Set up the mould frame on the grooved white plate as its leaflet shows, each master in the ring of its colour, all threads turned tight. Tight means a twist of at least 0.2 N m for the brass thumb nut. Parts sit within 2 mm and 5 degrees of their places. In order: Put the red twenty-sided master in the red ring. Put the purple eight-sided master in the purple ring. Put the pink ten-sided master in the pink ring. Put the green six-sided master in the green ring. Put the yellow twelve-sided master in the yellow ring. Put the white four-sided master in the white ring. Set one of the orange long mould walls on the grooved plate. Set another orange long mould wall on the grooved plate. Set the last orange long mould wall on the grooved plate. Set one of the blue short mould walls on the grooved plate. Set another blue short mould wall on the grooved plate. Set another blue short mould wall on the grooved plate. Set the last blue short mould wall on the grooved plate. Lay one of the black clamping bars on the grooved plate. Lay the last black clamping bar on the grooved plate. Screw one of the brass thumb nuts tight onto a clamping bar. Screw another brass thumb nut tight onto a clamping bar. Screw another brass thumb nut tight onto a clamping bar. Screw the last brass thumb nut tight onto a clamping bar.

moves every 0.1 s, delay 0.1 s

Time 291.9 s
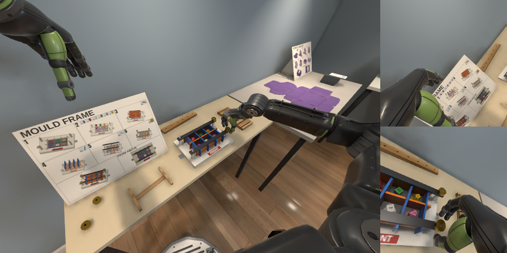C543 R549615371502600500467501594038t515520624i524573625m506573625r490540566l479539559e614563298 L440532320500600500530500405096t515512623i521394624m504394625r487393622l472396602e391517256

R500499499500462500500
R499499499500461501500
R499499499499461501500
R499498499499459500500
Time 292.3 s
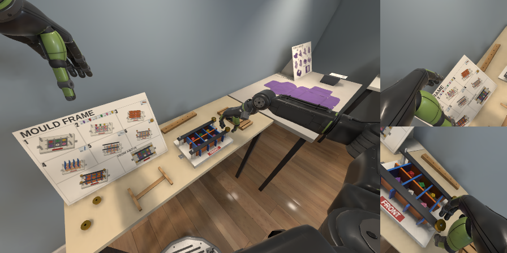C543 R549616372502600500421502562038t515520624i524573625m506573625r490540566l479539560e614563298 L440532320500600500530500405096t515512623i521394624m504394625r487393622l472396602e391517256

R499499499499456500500
R499499499499455501500
R499498498500460501500
R499498498500477500500
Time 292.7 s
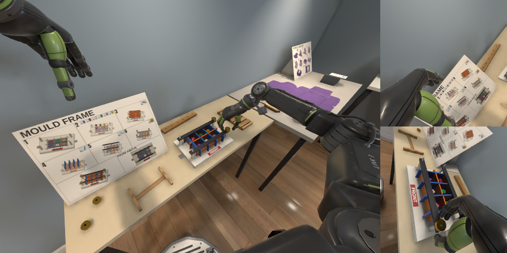C543 R549616372501600500400501502038t515520624i524573625m506573625r490540566l479539560e606567306 L440532320500600500530500405096t515512623i521394624m504394625r487393622l472396602e391517256

hold
R500498499500499500500
hold
hold
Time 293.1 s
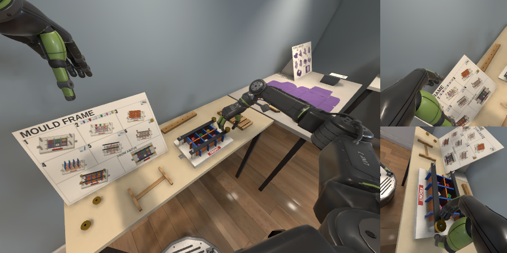C543 R549615371501600500401501489038t515520624i524573625m506573625r490540566l479539560e602567310 L441532319500600500530500405096t515512623i521394624m504394625r487393622l472396602e391517256

hold
hold
R500499498501500500500t500501500i500498500m500497500
R500500498502500500500t500504500i500495500m500495500e503497498
Rm500495500
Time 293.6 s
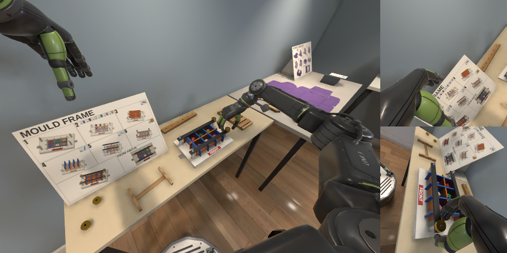C543 R549615371501600500401501489037t515520624i524573625m506573625r490540566l479539560e602567309 L441532319500600500530500405096t515512623i521394624m504394625r487393622l472396602e391517255

Rt500504500i500495500m500495500
Rt500503500i500495500m500495500
Rt500503500i500495500m500495500
Rt500504500i500495500m500499500
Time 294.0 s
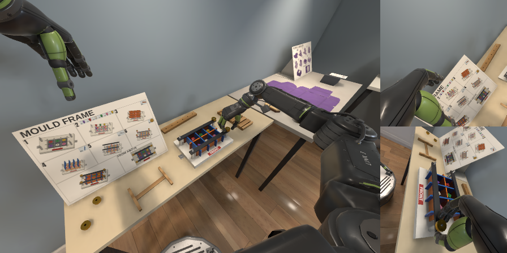C543 R549616371501600501401501489026t515525624i524566625m506566626r490540566l479539560e602567309 L441532319500600500530500405096t515512623i521394624m504394625r487393622l472396602e391517256

Rt500504500i500499500
Rt500504500i500501500
Rt500503499i499497499m500496499
Rt501510497i499492498m500492497r500500498l500500498
R500498499500501500500t501516495i498488497m500489496r500500497l501500497
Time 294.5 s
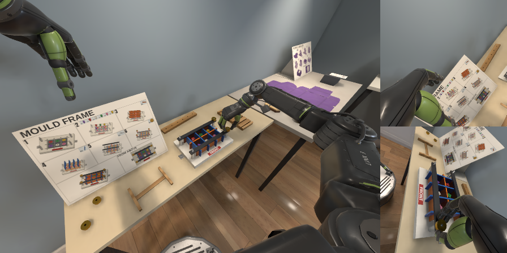C543 R549616371501600501401501489021t515529624i524564625m506565626r490540566l479539560e602567309 L441532319500600500530500405096t515512623i521394624m504394625r487393622l472396602e391517256

R500498499501508501500t502520493i498488496m499488495
R500498499501515501500r500500497l501501497
R500498499500518500500t503523492i498487496m499488495r500500497
R500498500500519500500t505525491i497486495m500487494l500500498
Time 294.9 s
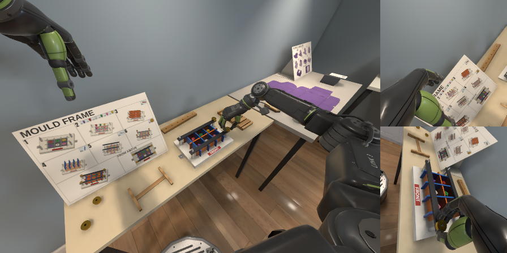C543 R549616371500600501400500503017t513530623i524562625m506564625r490540562l479540556e605567307 L441532319500600500530500405096t515512623i521394624m504394625r487393622l472396602e391517256

R500498500501519500500t507527489i497485494m500485493r500500497l500500498
R500498500501517500500l500500498
R500498500501511500500t510527489r500501497l500501498
Rl500501498
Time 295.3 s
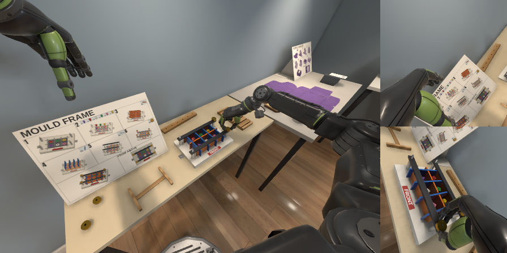C543 R549616371501600501404500528016t510531623i525561625m506563625r490540559l479540553e610566302 L440532320500600500530500405096t515512623i521394624m504394625r487393622l472396602e391517256

hold
Rt512527489r499501499l500501499
R500498499500502500500
R500498499500508500500
R500498499500515500500t513527489i496484494r500501499l500500499
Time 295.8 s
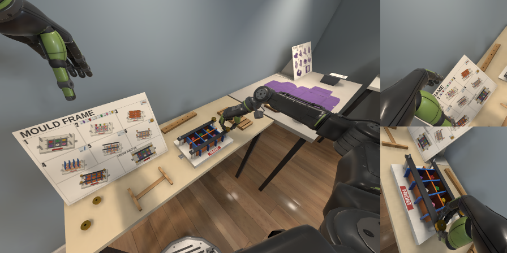C543 R549616371500600502405500531016t511531623i525562625m507563625r490542557l478542551e611566302 L441532319500600500530500405096t515512623i521394624m504394625r487393622l472396602e391517256

R500498499501518500500
R499498498501518500500
R499498498500511500500
R499498498500504500500t516528489m499487495r500501500
